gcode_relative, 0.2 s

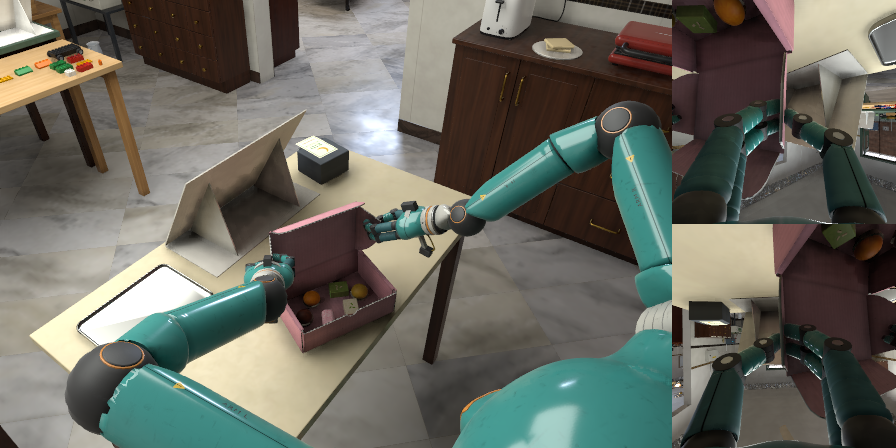R 659 -133 171, 78 38 -50, -44 90 0, 0, tips 0 -7 144, 12 6 146, -12 7 145. L 661 111 169, 78 -37 -51, 43 90 1, 0, tips 0 6 144, 12 -8 146, -12 -7 145. Base. Camera -41 373 897, 66 -39 -64, -50 -86 1

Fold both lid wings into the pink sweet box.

T1 G91 G1 X-7.7 Y15.1 Z-2.9 A0.1 B0.0 C-3.0 S0.0
T1 M100 (thumb) 0.0 -0.8 1.4
T1 M100 (index) 0.0 -2.1 -1.3
T2 G91 G1 X-7.1 Y-14.7 Z-2.2 A-0.6 B-0.3 C2.9 S0.0
T2 M100 (thumb) 0.0 0.4 1.5
T2 M100 (index) 0.0 2.4 -1.9
